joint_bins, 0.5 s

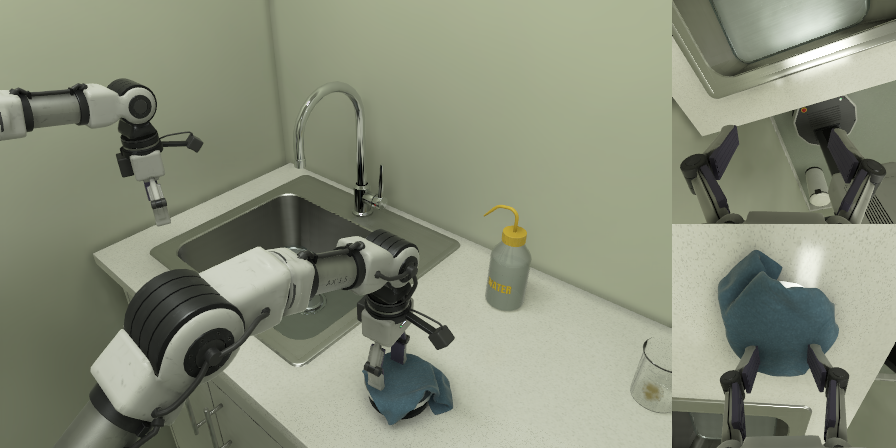R joints 132 4 62 -3 -71 80, 675 -289 961, -1 -1 -100, -99 -15 1, 57. L joints 154 -5 74 5 -80 -19, 578 201 1108, 0 0 -100, -35 -94 0, 96. Torso joints 519. Camera 210 -680 1632, 58 61 -54, 70 -71 -5

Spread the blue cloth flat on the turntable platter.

132 132 101 126 97 124 255 128 128 128 128 128 128 255 128
